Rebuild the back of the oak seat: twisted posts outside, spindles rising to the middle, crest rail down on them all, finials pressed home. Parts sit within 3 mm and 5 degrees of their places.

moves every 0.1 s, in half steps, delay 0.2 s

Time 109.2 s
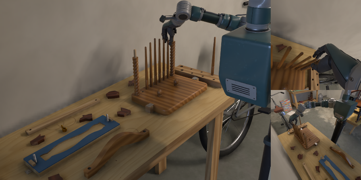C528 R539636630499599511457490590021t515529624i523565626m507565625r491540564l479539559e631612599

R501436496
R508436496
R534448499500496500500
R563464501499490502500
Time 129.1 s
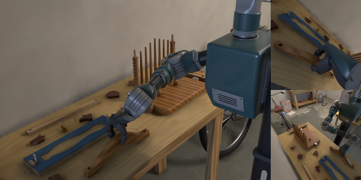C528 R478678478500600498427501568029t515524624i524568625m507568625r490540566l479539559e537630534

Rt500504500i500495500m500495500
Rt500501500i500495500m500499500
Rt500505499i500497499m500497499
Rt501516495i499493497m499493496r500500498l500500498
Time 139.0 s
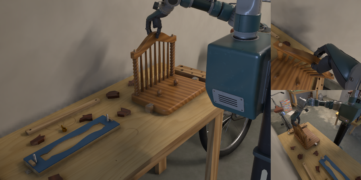C528 R520621611500600500427500568018t515529624i524562625m506562625r490540559l479538554e617596586

Rt500499500i500501500m500501500
Rt500499500i500502500m500502500
Rt500499500i500503500m500502500
Rt500498500i500503500m500503500
Rt500492500i500508500m500509500r500500502l500500502
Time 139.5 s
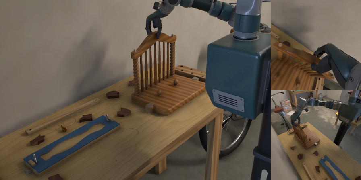C528 R520621611500600500427500568022t515526624i524564625m506564625r490540559l479538554e617596586

Rt500491500i500510500m500511500r500499503
Rt500493500r500500502l500501504
Rt500497500r500500502
Rr500500502l500501503
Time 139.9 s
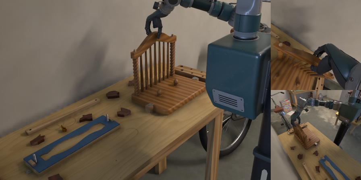C528 R520621611500600499427500568036t515520624i524571625m506572626r490540561l479538556e617596586

Rr500500502
R500488497r500500502
R498468496r500500502
R505454494
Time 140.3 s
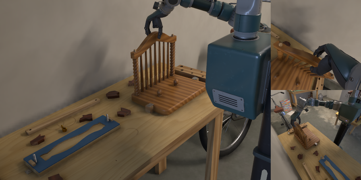C528 R520621611500600499427500568043t515517624i524575625m506576626r490540564l479539559e617596586

R518452486r500501501
R543464478500502500500
R570482466500504500500e564492490
R584510459500506500500
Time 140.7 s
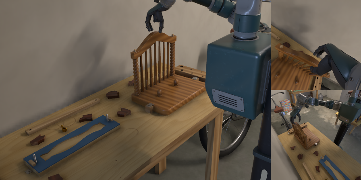C528 R522612610500600500427500568043t515517624i524575625m506576626r490540565l479539559e617594586

R582542461500508500500
R566572471498510499500
R548596482498510499500
R532608492498510499500
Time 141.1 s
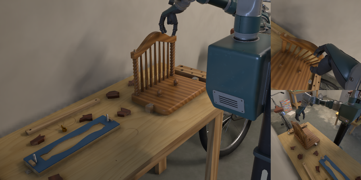C528 R539617603499600500430499572043t515517624i524575625m506576626r490540566l479539559e632595583

R521612499500510500500
R513612503500510500500e524520489
R508614506501510498500e512516494
R505610509501508498500
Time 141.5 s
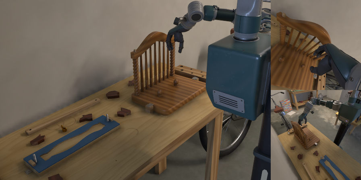C528 R545639602500600499436500577043t515517624i524575625m506576626r490540566l479539559e643601579

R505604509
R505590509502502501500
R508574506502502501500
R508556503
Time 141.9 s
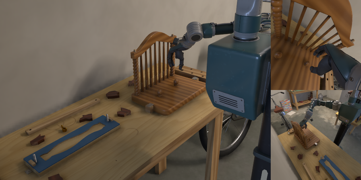C528 R547662604501600499439501580043t515517624i524576625m506576626r490540566l479539559e644605579

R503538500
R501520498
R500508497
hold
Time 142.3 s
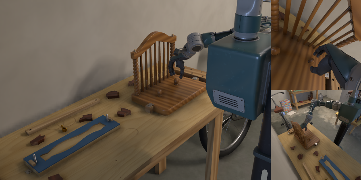C528 R548673605500600500440500580043t515517624i524575625m506576626r490540566l479539559e644608578

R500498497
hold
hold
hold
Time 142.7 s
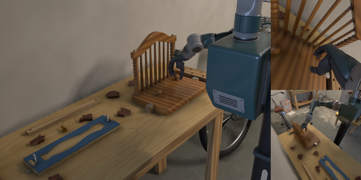C528 R548674605500600500440500580043t515517624i524575625m506576626r490540566l479539559e644609578

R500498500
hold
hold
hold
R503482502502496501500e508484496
